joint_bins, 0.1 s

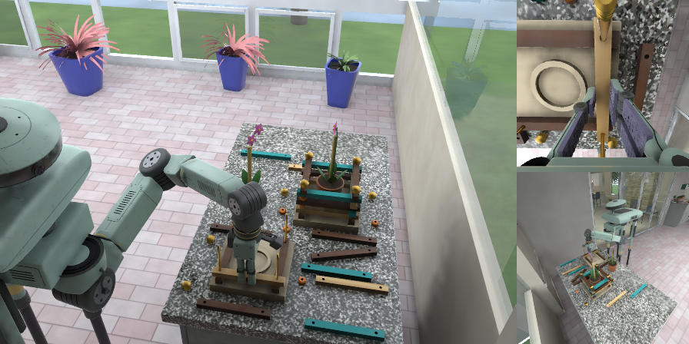R joints -80 108 67 113 64 103 -39, 605 129 65, 0 0 -100, -1 -100 0, 19. Torso joints 610. Base. Camera 769 -643 967, -14 79 -59, 98 18 0

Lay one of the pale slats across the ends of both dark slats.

128 128 128 128 128 128 128 75 128 128 128 128
